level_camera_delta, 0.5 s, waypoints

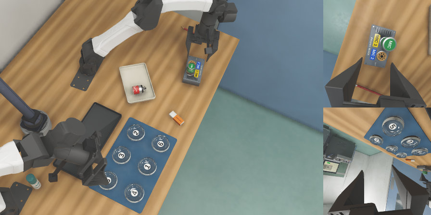R -85 992 301, 80 60 -3, -25 37 90, 75. L 243 1073 809, -7 98 -17, -98 -4 19, 75. Camera 1147, 8 88 47, 100 -9 0

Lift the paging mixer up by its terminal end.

L500556507491505497500
